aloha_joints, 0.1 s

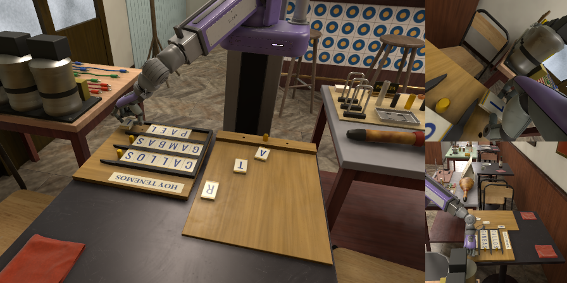R joints 29 66 45 -40 -52 79, 497 -340 32, 0 0 -100, 7 -100 0, 14, tips 17 24 105, 17 72 105, 7 33 76, -8 29 68, -17 31 61. Torso joints 683. Base. Camera 1223 161 545, -80 -21 -57, -28 96 3
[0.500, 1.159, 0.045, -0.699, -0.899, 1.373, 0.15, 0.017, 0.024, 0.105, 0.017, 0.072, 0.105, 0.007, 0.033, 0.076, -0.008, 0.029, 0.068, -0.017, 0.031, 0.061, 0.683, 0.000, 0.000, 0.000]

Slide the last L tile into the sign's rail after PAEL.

[0.499, 1.155, 0.046, -0.701, -0.898, 1.375, 0.00, 0.017, 0.027, 0.104, 0.017, 0.069, 0.104, 0.007, 0.033, 0.076, -0.009, 0.029, 0.067, -0.016, 0.031, 0.062, 0.683, 0.000, 0.000, 0.000]
